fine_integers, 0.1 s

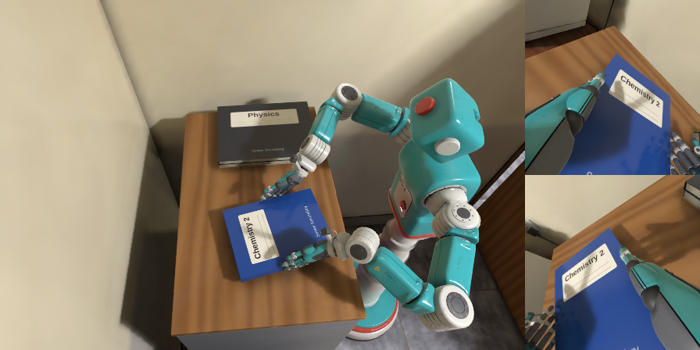R 446 60 74, 20 94 -28, 76 -33 -57, 22, tips 37 68 49, 17 95 64, 1 105 62, -14 99 59, -28 84 52. L 427 157 74, 55 -78 -28, -56 -60 57, 21, tips 36 -69 49, 18 -95 64, 1 -104 64, -13 -98 61, -28 -83 53. Camera 531 514 824, -5 -59 -81, -100 8 0
44645,5951,7370,-18038,-6920,-7846,2176,3689,6831,4890,1728,9523,6359,93,10471,6246,-1354,9915,5934,-2814,8415,5151,42714,15704,7426,19736,-3242,10499,2063,3635,-6868,4881,1751,-9463,6408,102,-10379,6386,-1333,-9826,6089,-2821,-8299,5317

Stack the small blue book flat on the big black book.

44039,4307,9187,-17754,-6796,-7806,709,3653,6796,4968,1714,9473,6428,390,9330,7482,-1059,8778,7219,-2713,7159,6395,42552,12484,9197,19269,-3365,10338,552,3642,-6863,4883,1812,-9436,6376,404,-9177,7589,-1148,-8471,7433,-2531,-7016,6507
